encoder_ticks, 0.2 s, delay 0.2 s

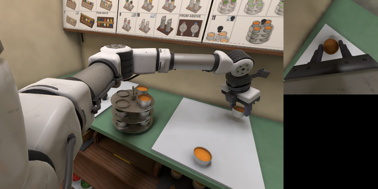R joints -26 91 89 89 102 62 -25, 863 -255 76, 40 -35 -85, -66 -75 0, 51. Torso joints 628. Camera 274 -114 364, 78 40 -48, 48 -88 5
1749,3086,3058,3063,3205,2748,1764,51,628

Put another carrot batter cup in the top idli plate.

1549,3116,3005,3277,3148,2781,1780,40,628
